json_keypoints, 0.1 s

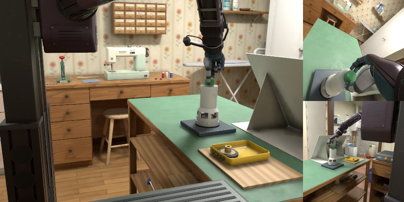R 497 -67 179, 1 0 -100, 51 86 0, 34, tips 12 16 104, 20 63 105, 6 63 105, -8 34 55, -18 33 50. Base. Camera 93 -977 334, 21 95 -23, 98 -21 0
{"arm": {"points": [496.6, -67.1, 299.2, 483.3, -90.8, 179.2, 511.0, -43.9, 179.2], "thumb": [12.5, 15.8, 104.2], "index": [20.4, 62.8, 105.1], "middle": [5.6, 62.8, 104.7], "ring": [-8.0, 34.0, 55.5], "little": [-17.9, 32.8, 50.0]}, "base": [0.0, 0.0, 0.000]}

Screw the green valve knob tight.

{"arm": {"points": [496.2, -68.9, 298.7, 487.3, -94.1, 178.6, 506.2, -43.7, 178.7], "thumb": [12.3, 15.8, 104.2], "index": [20.3, 62.8, 105.0], "middle": [5.6, 61.9, 104.6], "little": [-17.7, 32.8, 50.1]}, "base": [-0.1, 0.1, 0.000]}
